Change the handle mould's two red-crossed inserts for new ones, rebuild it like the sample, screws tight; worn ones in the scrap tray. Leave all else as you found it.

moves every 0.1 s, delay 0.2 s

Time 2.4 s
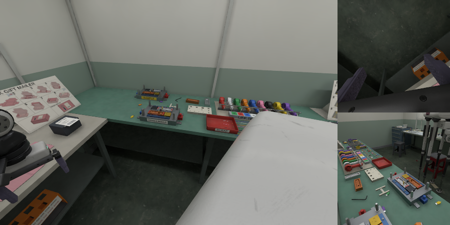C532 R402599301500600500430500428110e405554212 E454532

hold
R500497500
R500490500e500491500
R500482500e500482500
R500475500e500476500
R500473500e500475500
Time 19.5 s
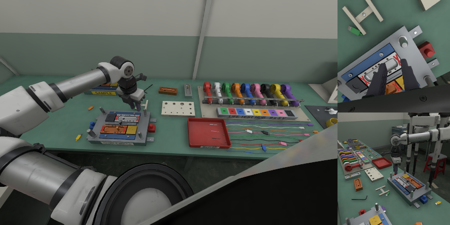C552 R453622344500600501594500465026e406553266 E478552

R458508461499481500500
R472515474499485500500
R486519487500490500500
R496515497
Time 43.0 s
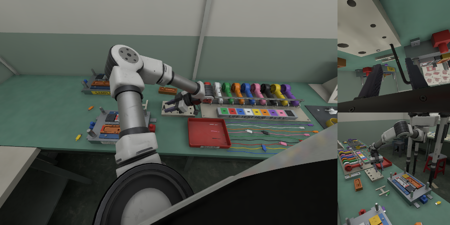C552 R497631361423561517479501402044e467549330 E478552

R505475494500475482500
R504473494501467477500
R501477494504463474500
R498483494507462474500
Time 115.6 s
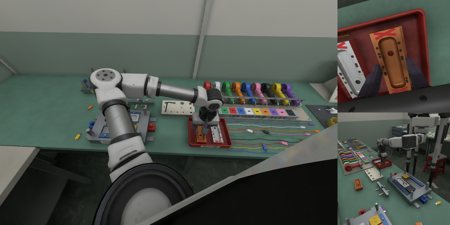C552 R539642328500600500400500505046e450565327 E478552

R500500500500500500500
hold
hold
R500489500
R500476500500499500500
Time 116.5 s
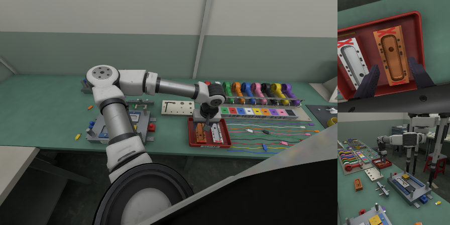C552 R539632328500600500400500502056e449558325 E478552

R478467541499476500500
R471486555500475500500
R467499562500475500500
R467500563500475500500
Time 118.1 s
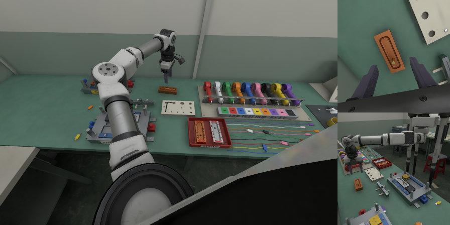C552 R497626409501600499475500403060e455564329 E478552

R501519501
hold
hold
hold
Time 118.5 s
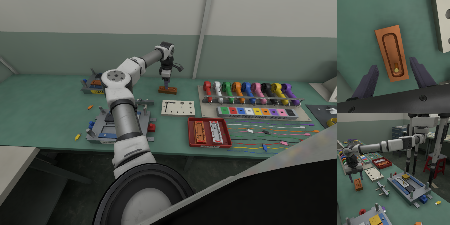C552 R496635410500600500483500401060e456568330 E478552

R501508499
R502515498500501499500
R502519498
R500517500
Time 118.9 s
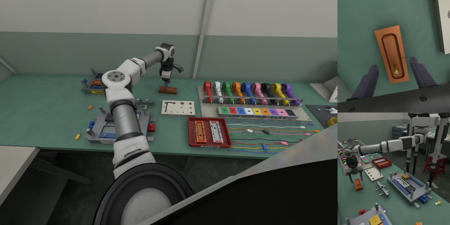C552 R497638410500600500482500402060e455570330 E478552

R500511500
hold
hold
R500500500500500500460
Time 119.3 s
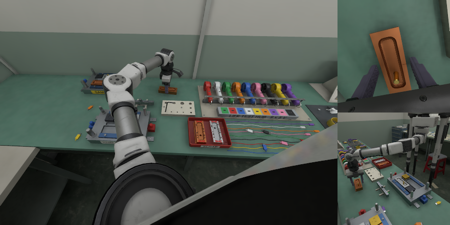C552 R497643410501600500482500402060e455572330 E478552

R500500500500500500460
R500500500500500500460
hold
R500500500500500500460
R500500500500500500490
R500500500500500500490
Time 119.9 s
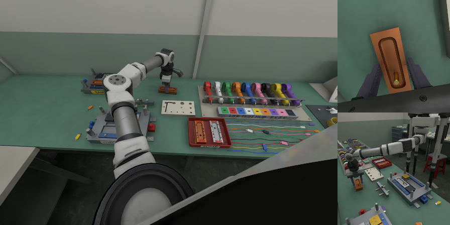C552 R497643410501600500482500402046e455572330 E478552

R500500500500500500490
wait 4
R500492500
R500482500500498500500
R500469501500493500500
R500458499499487500500
R498444496499477500500
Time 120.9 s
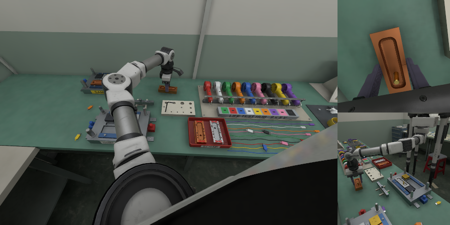C552 R497638409501600500486500401046e455570329 E478552

R493439490499466500500
R480450475499456500500
R468470460498450499500
R459487451497448498500
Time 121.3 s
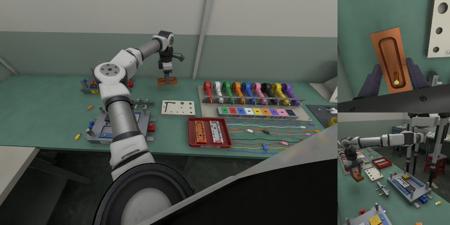C552 R492617403501600498538498407046e451558326 E478552

R457493448498448498500
R457496446498449498500
R458496446498449498500
R457497447498449498500e458492442
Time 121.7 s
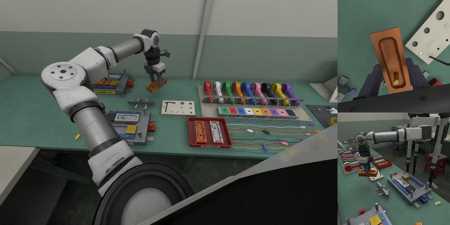C552 R475615382506600498590494456046e429550307 E478552

R457498448499449498500e461496438
R457498448500449497500e464502435
R457497448500449497500e470501431
R457497448501449498500e478496429
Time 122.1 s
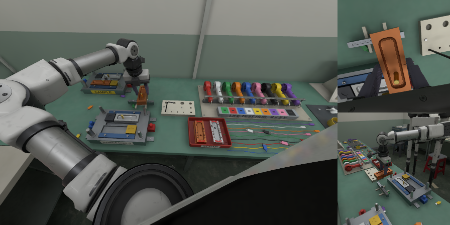C552 R460615364508600502598491517046e414548283 E478552

R456497449501449498500e482502427
R456496449501449498500e489502428
R457498450501450498500
R463505457501454499500
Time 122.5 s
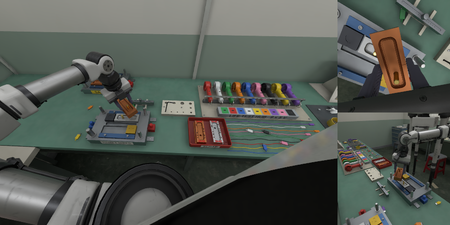C552 R442615343507599509562488577046e406549254 E478552

R471513467502460499500e502503455
R483520481503472498500e496522471
R494523492505484498500e494528481
R500521497507493497500e497524484
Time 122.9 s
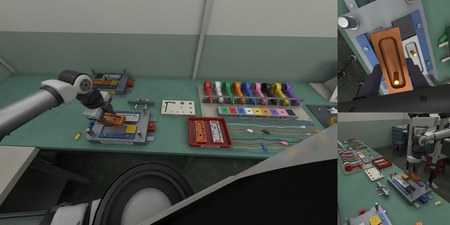C552 R430620330502599515512485598046e406550234 E478552

R501515498508498496500e500518482
R500506498e500512487
R500500499502500499500e500505495
Re500500498
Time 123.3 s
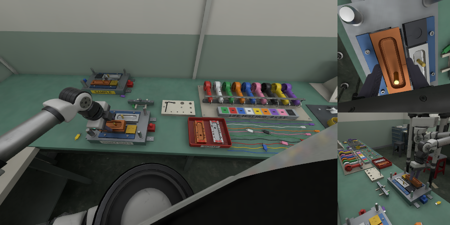C552 R430628329506597524505476597046e405559228 E478552

hold
R500496500501500500500
hold
R501499499
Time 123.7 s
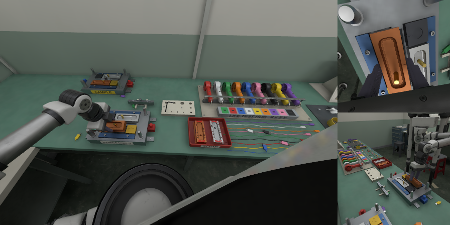C552 R430628329506597524504476597046e405559228 E478552

R502502499
R501504499501500500500
R500503500
R499501499
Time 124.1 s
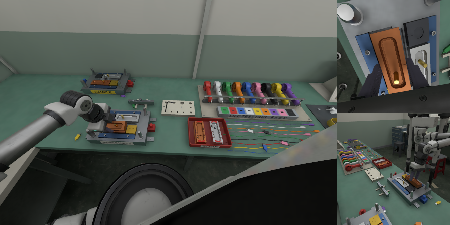C552 R431630329506597525504475597046e405560228 E478552

R498499499
R497498500501500501500
R498498500
R500500500500500503500
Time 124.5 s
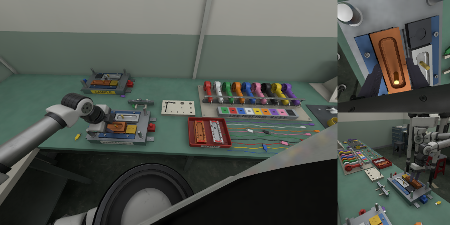C552 R430631329506597525504475597046e405561227 E478552

R500502499500500504500
R501504499
R501508499500500502500
R501508499
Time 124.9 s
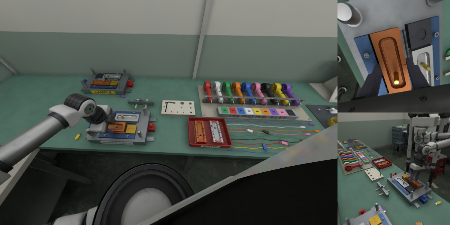C552 R430633329502597525505475597046e404560228 E478552

R500504500
hold
hold
R500502496
R500501493
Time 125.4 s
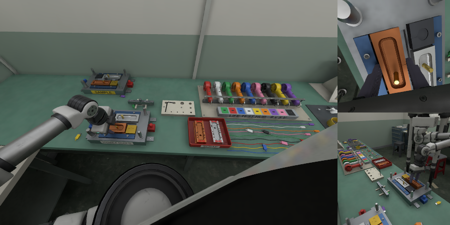C552 R430633329501597525505475597046e404560229 E478552

R500500490499501500500
R500499488497500500500
R500500491495500500500
R500500495492500500500
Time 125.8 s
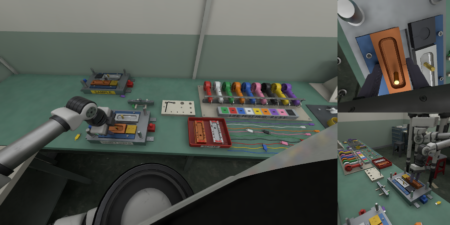C552 R430633327501597525506475597046e405560227 E478552

R500501496489500500500
R501501497489500500500
R501502498490500500500
R501503499490500501500
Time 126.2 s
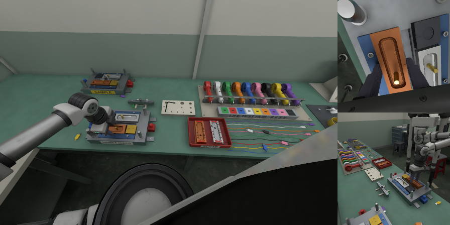C552 R430634327501599515506485599046e404557233 E478552

R501504501490500501500
R501505501491501501500
R501505501
hold
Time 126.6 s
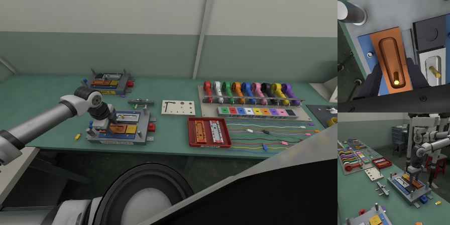C552 R430635328500600501506499600046e404555243 E478552

hold
R501500500
R501500500500500499510
R501499500
hold
